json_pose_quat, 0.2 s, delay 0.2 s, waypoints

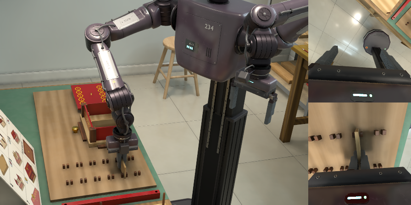R 442 -77 33, -1 0 -100, -86 51 0, 5. L 361 364 424, 0 0 -100, 0 -100 0, 110. Base. Camera 1466 938 1103, -67 -57 -48, -67 74 6
{"right": {"position": [0.442, -0.077, 0.033], "rotation": [0.003, 0.495, -0.869, -0.001], "gripper": 0.005}, "left": {"position": [0.361, 0.364, 0.424], "rotation": [0.001, 1.000, -0.001, -0.001], "gripper": 0.110}, "base": [0.000, 0.000, 0.000]}

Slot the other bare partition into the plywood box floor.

{"right": {"position": [0.442, -0.078, 0.046], "rotation": [0.001, 0.498, -0.867, 0.000], "gripper": 0.000}, "left": {"position": [0.361, 0.364, 0.425], "rotation": [0.001, 1.000, 0.000, -0.001]}}
